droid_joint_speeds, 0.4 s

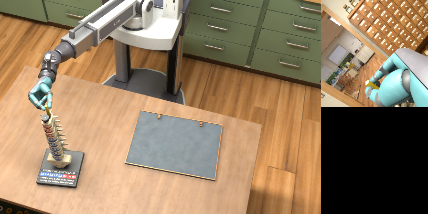R joints 16 98 101 71 -31 21, 817 -69 388, 63 77 -3, 77 -63 -5, 0, tips 16 39 122, 17 59 122, 7 32 70, -8 28 64, -17 31 56. Torso joints 630. Base. Camera 1570 564 1615, -58 -15 -80, -29 96 3

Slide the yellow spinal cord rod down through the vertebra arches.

[0.00, -0.03, -0.002, 0.05, 0.01, -0.05, 1.00, 0.000, 0.000, 0.000, 0.000, 0.000, 0.000, 0.000, 0.000, 0.000, 0.000, 0.000, 0.000, 0.000, 0.000, 0.000, 0.000, 0.000, 0.000, 0.000]
